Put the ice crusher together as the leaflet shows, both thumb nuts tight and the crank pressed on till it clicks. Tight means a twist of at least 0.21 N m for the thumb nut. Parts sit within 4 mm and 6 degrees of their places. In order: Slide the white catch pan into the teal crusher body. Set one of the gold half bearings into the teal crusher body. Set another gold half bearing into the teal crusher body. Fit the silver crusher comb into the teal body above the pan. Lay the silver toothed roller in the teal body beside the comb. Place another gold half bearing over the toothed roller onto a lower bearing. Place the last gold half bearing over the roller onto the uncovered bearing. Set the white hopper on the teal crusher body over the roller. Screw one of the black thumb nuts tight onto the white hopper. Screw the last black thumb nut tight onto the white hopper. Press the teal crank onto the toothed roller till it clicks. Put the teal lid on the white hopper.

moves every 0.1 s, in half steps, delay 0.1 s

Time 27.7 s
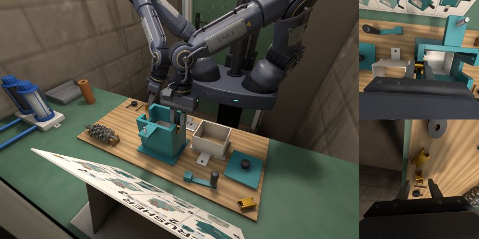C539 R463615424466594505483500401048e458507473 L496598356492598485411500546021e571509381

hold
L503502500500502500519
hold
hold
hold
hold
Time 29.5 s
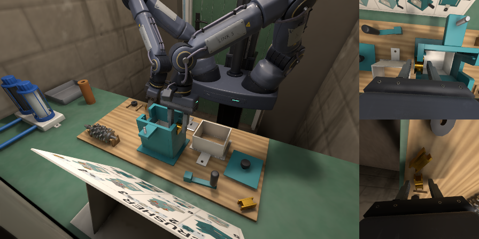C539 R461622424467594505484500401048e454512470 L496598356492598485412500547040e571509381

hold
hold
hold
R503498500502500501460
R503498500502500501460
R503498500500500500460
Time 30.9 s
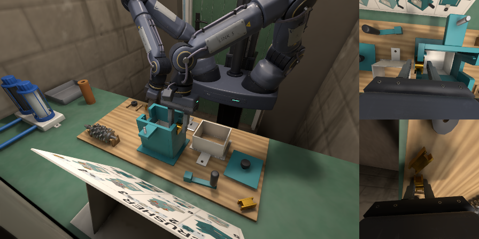C539 R460624424466594506484500401021e454513469 L496598356492598485412500547040e571509381

R503440497500498500500e527460530 L508442509
R507414482498488499500e540448539 L513422516
R510402464501474496500e543450539 L517424520500500503500
R511398437501456493500e538460526 L525440523501500506500
R516404419501444493500e521478512 L535466527498500509500
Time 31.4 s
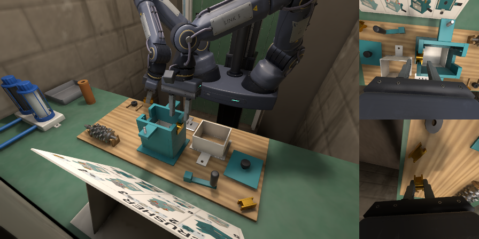C539 R461608420467594503493501400021e461504476 L498585359491598485412499547040e576503384

R517414405499436494500 L550492537498502512500
R519424399498434496500 L564512548497502513500
R519434393498430499500 L577534557497502516500
R519446396497432500500 L582546558497502516500
R518460400496436502500 L576550553498502514500
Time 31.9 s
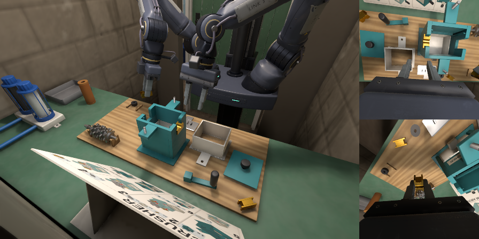C539 R465587396475596487547500412021e462502475 L511584369480596482413491548040e592493390

R517470408495438503500e473540454 L567544548498502512500
R514486423493446505500e475538461 L553532539499502507500
R512500439493454505500e480534465 L544522532
R508514460495470506500e485526474 L524512518502500501500
R506524474496482505500
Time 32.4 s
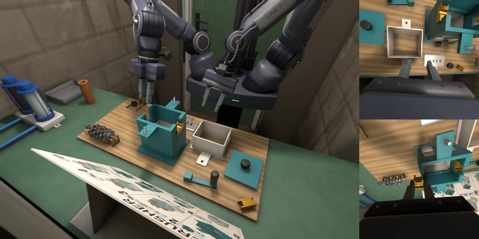C539 R469582373484594471586499449021e455513463 L527594380471594481415484550040e603487397

R503516487499492502500
R503504497
hold
hold
hold
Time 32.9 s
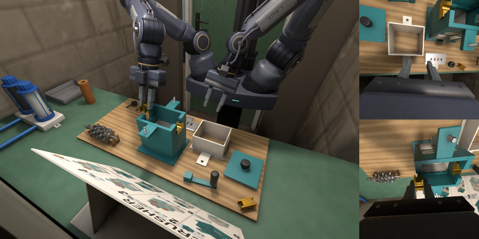C539 R469585370484594470588500453021e455514461 L528595381471594482415483549040e603487396

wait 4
R502500501
R502502501500498500500
R503506503
R503508503
R502510501
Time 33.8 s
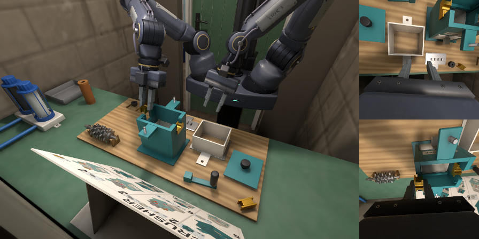C539 R469586370484594470589500454021e454515461 L528595381471594482415483549040e603487396

R502510501
R502510501
R502508501
R502508501
R502508501
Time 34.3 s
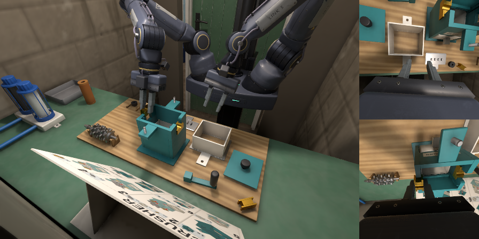C539 R469589370484594470589500454021e454516460 L528595381471594482415483549040e603487396

R502510501
R502510501
R502510501
R502510501
R503510503
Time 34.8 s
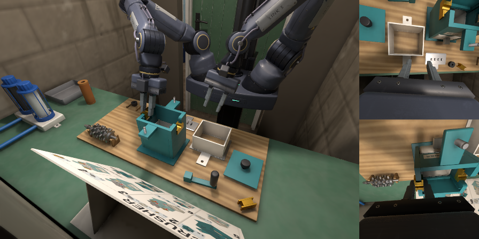C539 R469592370484594470589500454021e453517460 L528595381471594482415483549040e603487396

R502508501
R502508501
R503508500
R503510500
R502510501
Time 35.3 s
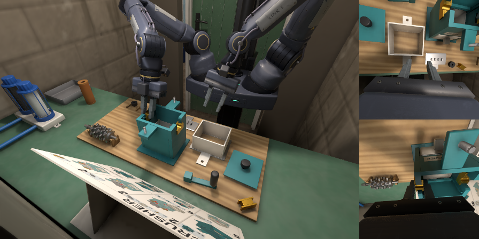C539 R469595370484594470589500454021e453518459 L528595381471594482415483549040e603487396

R500510503
R502510501
R502508501
hold
hold
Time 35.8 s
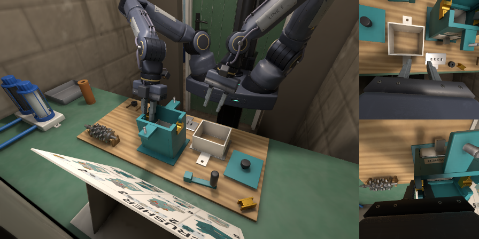C539 R469597370484594470589500454021e452519458 L528595381471594482415483549040e603487396

R502498501
hold
hold
hold
R502498501500500500519
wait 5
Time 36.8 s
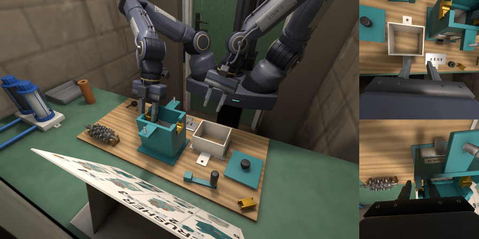C539 R469597370484594470589500454040e452519458 L528595381471594482415483549040e603487396

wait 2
R508474509500500500518 L520498480497500500500
R513448519 L542496457494498498500
R518428525 L564494436494496495500
R522422529 L574492424492496491500
R534430537503500500500e521464534 L573494423491498492500
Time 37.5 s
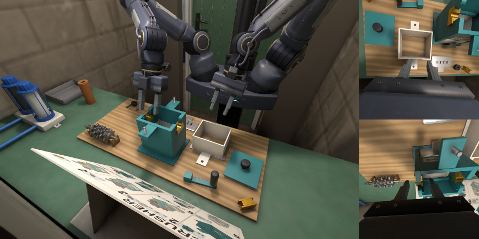C539 R471589373485594470589500454058e455513462 L535594373473594479414486549040e608487396

R548444545505500497500 L566498430491498492500
R562468554507500495500 L552504447494498495500
R574486562508500496500 L539504460495498496500
R587512568509500495500 L524504478
R591536569511500493500 L509500492
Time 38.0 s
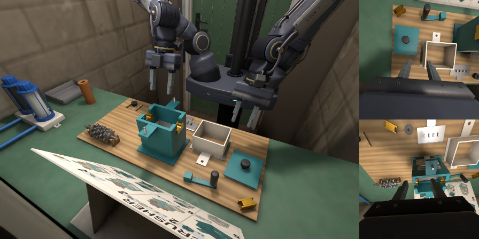C539 R484577385486595474589500454058e462504471 L550595357479594473412494548040e616487396

R587562565511500493500e501502477
R581582560509500495500e492514457
R564596545508500496500e488526440
R550602537508500496500e487536429
R533596523e484544429
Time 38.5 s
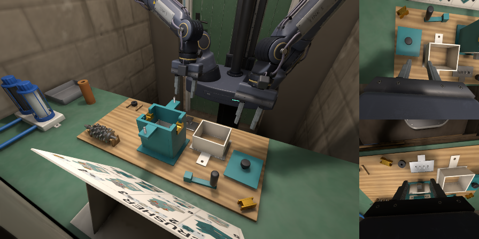C539 R504594400490598482589500454058e462504464 L551595356479594473412494548040e616487396

R520586514e484546435
R510570506501500498500
R505554504
R502528501
R500510503
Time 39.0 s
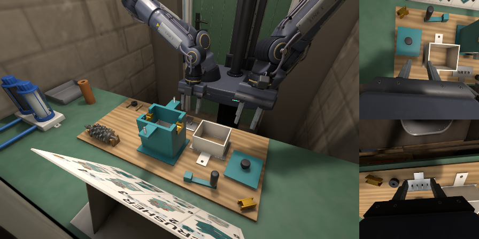C539 R509615403492599485589500454058e459515449 L551595355479594472412494548040e616487396

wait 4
R500498500
L500498503
R499498502
hold
hold
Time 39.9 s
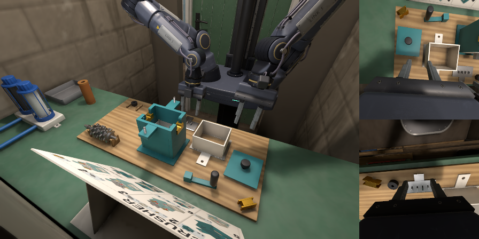C539 R509616403492598485589500454058e459516448 L551595356479594473412494548040e616487396

hold
R501512498
R501526498500502500500
R500532497
R501530496
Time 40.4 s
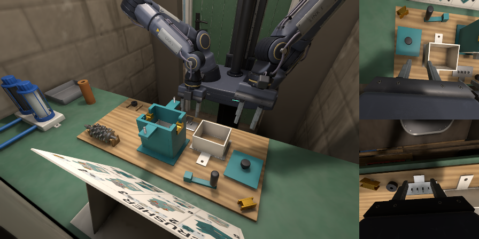C539 R509620403492599485588500453058e459517446 L551595356479594473412494548040e616487396

R500524497
R500518500
hold
R502502501
hold
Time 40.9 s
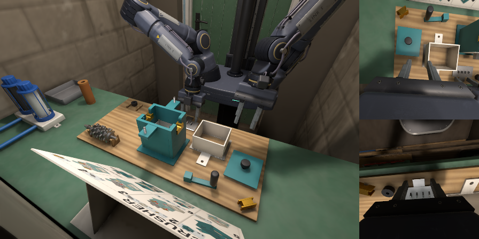C539 R509625402492598485588500453058e458521442 L551595356479594473412494548040e616487396

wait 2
R500500503500500500460
R500500503500500500460
R500500503500500500460
hold
R502500501499500502460
R503500500499500502464
hold
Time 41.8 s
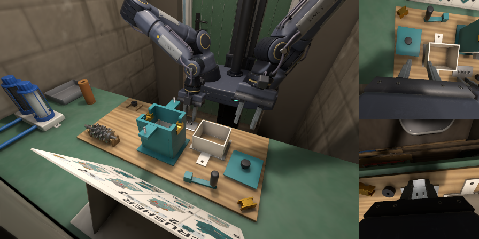C539 R509625403492598484588500453032e458521442 L551595356479594473412494548040e616487396

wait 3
R503500500500500500508
R501498498
R501486498
R500472497
R498456496e502476525
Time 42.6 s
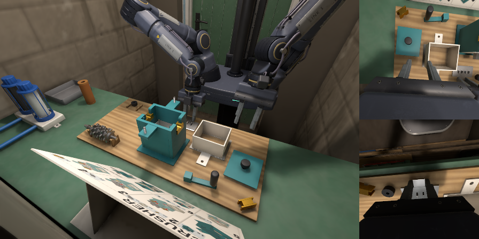C539 R509623402492599485588500453032e458520443 L551595356479594473412494548040e616487396

R496448492
R492444485
R490444478
R486448476
R486454473
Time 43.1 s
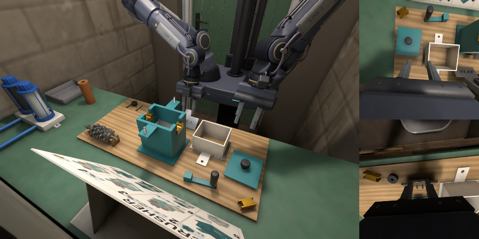C539 R507612399492598485588500453032e459514450 L551595356479594473412494548040e616487396

R488460474
R488466477
R490472481
R492480485
R496488492
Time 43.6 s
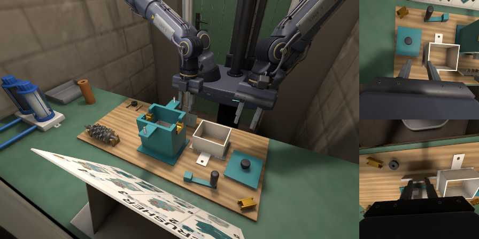C539 R504603393492599485588500453032e460511453 L551595356479594473412494548040e616487396

hold
hold
hold
hold
R505476512500500500490
R510452522498502499500e507476532
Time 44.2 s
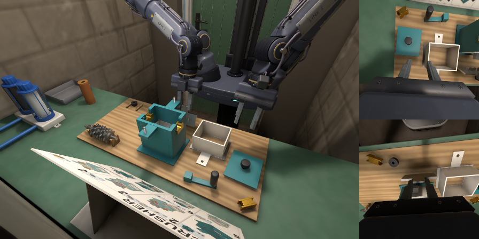C539 R503601392492598485588500453032e460511453 L551595356479594473412494548040e616487396

R514422527498512499500e517462548
R511406525498524496500
R507400514498542493500
R499404504496558492500
R494418492495564491500
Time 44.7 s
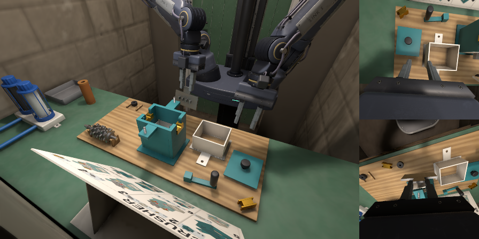C539 R505580397492599485576496435032e466501466 L551595356479594473412494548040e616487396

R490432487495564491500
R487442481496566489500
R484450479496566489500
R484456476495564491500
R483460473495566491500e504498485
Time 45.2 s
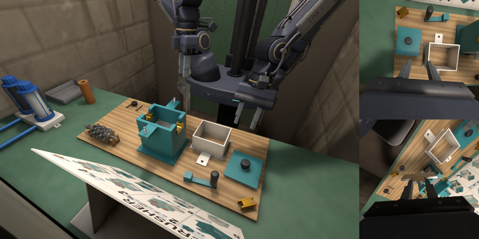C539 R502565392493599486526488404032e473494470 L551595356479594473412494548040e616487396

R482468472495566491500
R479472469496566492500
R479474469496564492500
R480478468496564492500
R479482466495566491500
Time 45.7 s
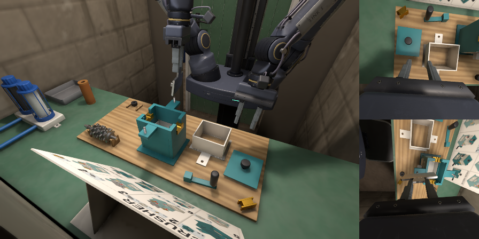C539 R496558384493599487468486406032e474494466 L551595356479594473412494548040e616487396

R479484466495566491500
R479486466495564491500
R479490466496564492500
R477494465496566492500e498514465
R478496464496566492500
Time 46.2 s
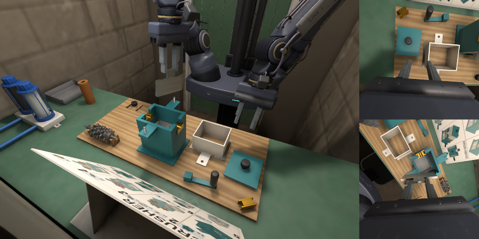C539 R490555375494599488420488441032e475495459 L551595356479594472412494548040e616487396

R478498464496564492500
R477502465496566492500
R477508465496566492500
R477512465496566492500
R479518466498562493500
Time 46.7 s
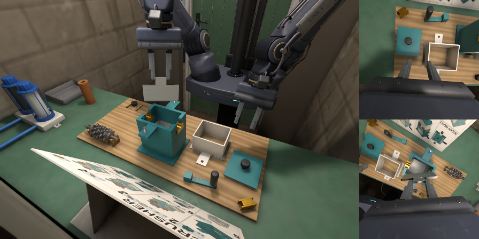C539 R484556365495599489400494496032e476498450 L551595356479594472412494548040e616487396

R482522469498560493500
R485526474497552495500
R487528481495544496500
R490536487497530497500
R494538492500516497500e487518484
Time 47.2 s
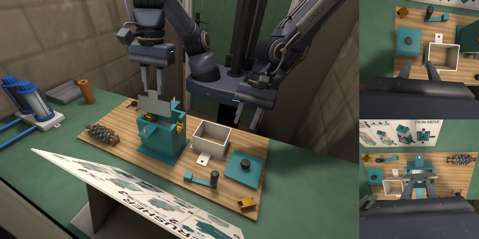C539 R480565357495599489410500544032e477502442 L551595356479594473412494548040e616487396

R497526497
R500508500
R503496503499500502500
hold
hold
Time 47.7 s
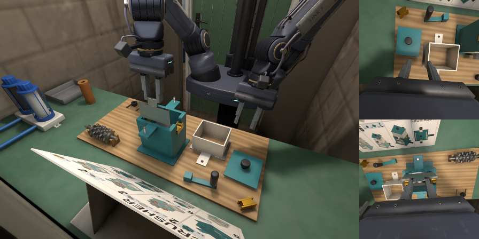C539 R479568357495599490411500546032e475504441 L551595356479594473412494548040e616487396

R500498500
R499500502501500498500
R499502502504500498500
R500506503
R502508501
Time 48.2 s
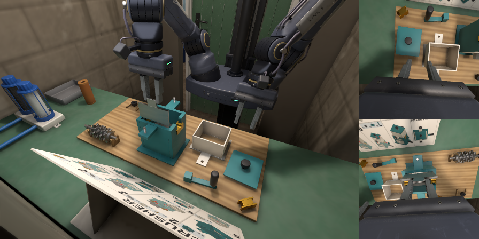C539 R479569356496600491411500546032e475504440 L551595356479594473412494548040e616487396

R500508503
R500508503
R502510501
R502510501
R500508503
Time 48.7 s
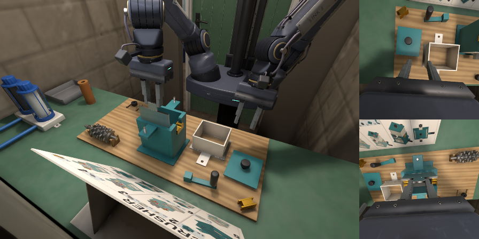C539 R479572356496600492411500546032e475505439 L551595356479594473412494548040e616487396

R500508503
R500508503
R502508501
R502508501
R502508501
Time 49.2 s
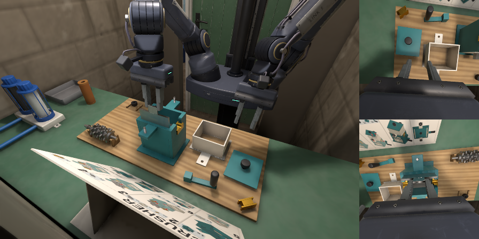C539 R479575356496600491411500546032e474506439 L551595356479594473412494548040e616487396

R500508503
R500508503
R500508503
R502508501
R502508501
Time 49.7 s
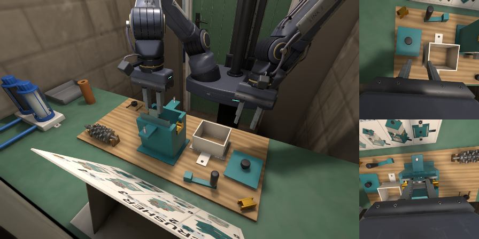C539 R479579356496600491411500546032e474506438 L551595356479594473412494548040e616487396

R502508501
R502510501
R502510501
R502508501
R500506503
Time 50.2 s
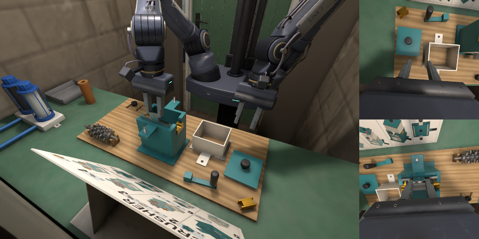C539 R479582356496600492411500546032e474507438 L551595356479594473412494548040e616487396

R500508503
R500508503
R502508501
R502506501
R502504501
